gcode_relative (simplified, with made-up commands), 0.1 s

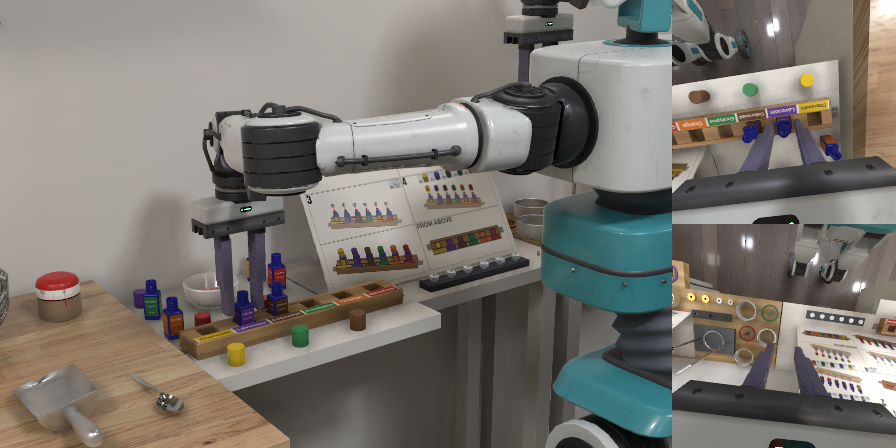R 450 -190 262, 0 0 -100, 0 100 0, 38. L 389 461 44, 0 0 -100, -1 100 0, 38. Base. Camera -768 1040 554, 80 -52 -29, -55 -84 -2

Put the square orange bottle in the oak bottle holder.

T2 G91 G1 X2.7 Y4.2 Z12.1
